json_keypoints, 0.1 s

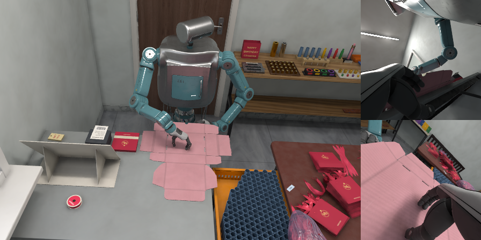R 529 -24 797, 1 0 -100, 18 98 1, 58, tips 16 9 124, 21 81 125, 4 83 125. L 321 61 740, 50 -81 -31, -16 26 -95, 45, tips 15 -16 124, 21 -77 125, 4 -75 125. Base. Camera 1774 -56 2041, -77 1 -64, -2 100 5
{"right": {"points": [528.1, -24.7, 917.3, 522.3, -62.4, 797.1, 536.0, 14.0, 797.5], "thumb": [15.7, 9.3, 124.4], "index": [21.3, 81.0, 125.5], "middle": [4.0, 82.9, 125.2]}, "left": {"points": [261.4, 158.0, 777.0, 316.1, 69.3, 709.2, 326.7, 52.5, 770.7], "thumb": [15.5, -16.3, 124.5], "index": [21.0, -77.0, 125.3], "middle": [4.4, -75.0, 125.3]}, "base": [0.0, 0.0, 0.000]}

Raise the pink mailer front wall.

{"right": {"points": [527.2, -26.9, 902.2, 520.6, -64.5, 782.2, 534.3, 10.6, 782.2], "thumb": [14.7, 13.3, 124.9], "index": [21.3, 86.1, 125.9], "middle": [3.3, 83.6, 125.8]}, "left": {"points": [266.4, 156.9, 812.9, 318.4, 72.9, 737.4, 331.4, 51.9, 798.2], "thumb": [15.4, -17.0, 124.4], "index": [21.0, -77.2, 125.0], "middle": [4.2, -76.9, 125.4]}, "base": [0.1, 0.0, 0.000]}
